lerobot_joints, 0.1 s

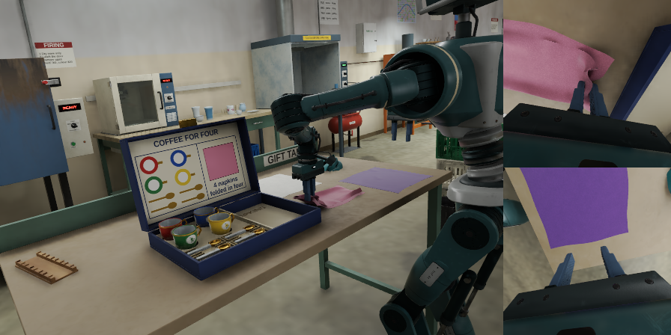R joints 107 76 -117 123 -89 74 -42, 361 -305 144, 1 10 -99, 100 -4 1, 50. L joints 79 52 -105 109 -105 70 -121, 408 228 37, 1 -1 -100, 2 100 -1, 12. Torso joints 420. Base. Camera -376 1125 449, 75 -62 -24, -66 -75 -10
{"right_j1.pos": 106.6, "right_j2.pos": 75.9, "right_j3.pos": -117.4, "right_j4.pos": 123.1, "right_j5.pos": -89.3, "right_j6.pos": 73.7, "right_j7.pos": -42.1, "right_grip.pos": 46, "left_j1.pos": 78.8, "left_j2.pos": 52.4, "left_j3.pos": -104.5, "left_j4.pos": 108.9, "left_j5.pos": -105.0, "left_j6.pos": 69.9, "left_j7.pos": -121.0, "left_grip.pos": 11, "t1.pos": 420.0, "forward.pos": 0.0, "left.pos": 0.0, "turn_left.pos": 0.0}

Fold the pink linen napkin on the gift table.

{"right_j1.pos": 106.5, "right_j2.pos": 75.9, "right_j3.pos": -117.4, "right_j4.pos": 123.1, "right_j5.pos": -89.3, "right_j6.pos": 73.7, "right_j7.pos": -42.1, "right_grip.pos": 46, "left_j1.pos": 79.2, "left_j2.pos": 52.0, "left_j3.pos": -104.4, "left_j4.pos": 109.4, "left_j5.pos": -105.1, "left_j6.pos": 70.9, "left_j7.pos": -120.2, "left_grip.pos": 7, "t1.pos": 420.1, "forward.pos": 0.0, "left.pos": 0.1, "turn_left.pos": 0.0}
